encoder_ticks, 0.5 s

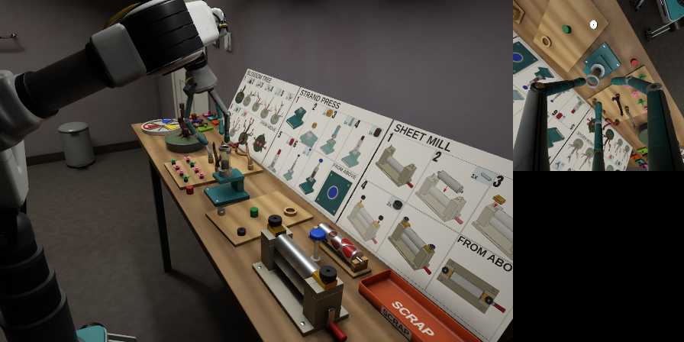R joints 119 22 -101 93 -80 81 134, 552 31 184, 24 3 -97, -43 90 -8, 58, tips 0 -35 199, 31 17 199, -30 18 199. Torso joints 299. Base. Camera 305 -928 533, 32 85 -42, 93 -36 0
3406,2300,895,3111,1140,2968,3568,58,0,-35,199,31,17,199,-30,18,199,299,0,0,2048

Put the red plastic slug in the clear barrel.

3321,2232,872,3118,1199,2966,3687,57,0,-35,199,31,18,199,-30,17,199,299,0,0,2048
